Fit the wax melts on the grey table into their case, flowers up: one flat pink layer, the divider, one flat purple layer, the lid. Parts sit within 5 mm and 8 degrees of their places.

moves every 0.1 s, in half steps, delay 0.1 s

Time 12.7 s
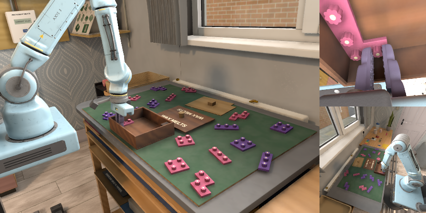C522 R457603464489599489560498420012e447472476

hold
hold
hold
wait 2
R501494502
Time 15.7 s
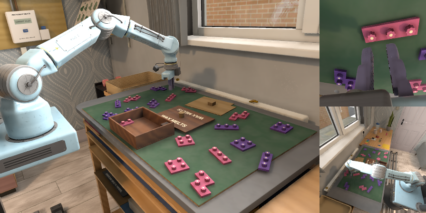C522 R511599552499600499461499408017e443515522

R505516503
R502506501
R502500499502500499500
hold
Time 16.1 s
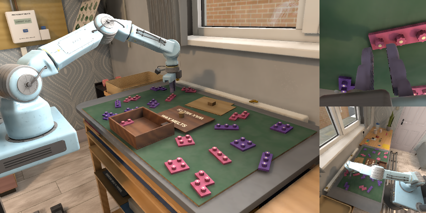C522 R512601553500600499460499408017e444517522

hold
R496508499
R493514498
R496516499
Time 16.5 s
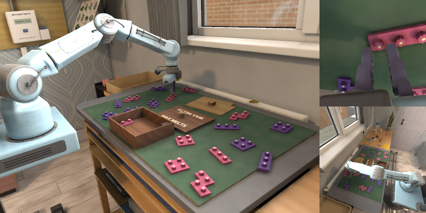C522 R511602553500600499460499408017e444517523

R500514500e498514507
R502514499
R500512500
hold
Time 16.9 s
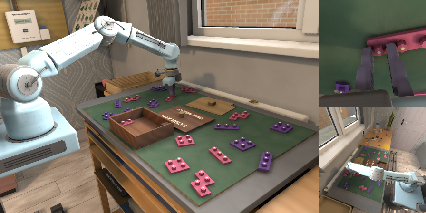C522 R511605553500600499460499408017e443519523

hold
hold
R500500500500500500493
hold
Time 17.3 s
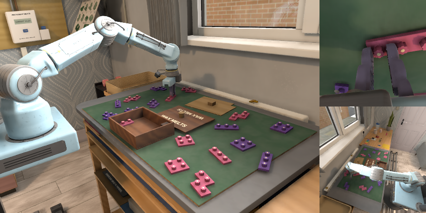C522 R511606552500600499460499408014e444519524

hold
hold
R500498500
R499484496500500500497
R498466486500502500500
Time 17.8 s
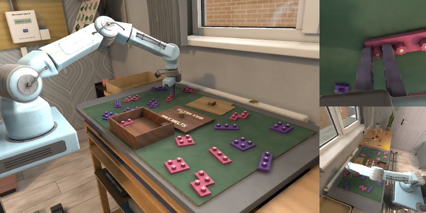C522 R511603552500600499460499408012e443518523

R493454462500506500500
R488450439500510500500
R483452417500512500500
R482460407500512500500
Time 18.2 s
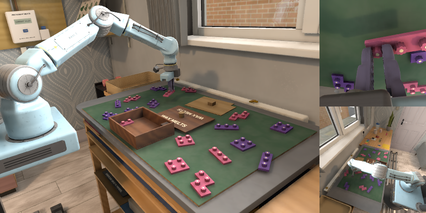C522 R509594540500600499455500411012e440505520

R483468401500514500500
R482474399498516501500
R482480399498514501500
R482482399501514502500
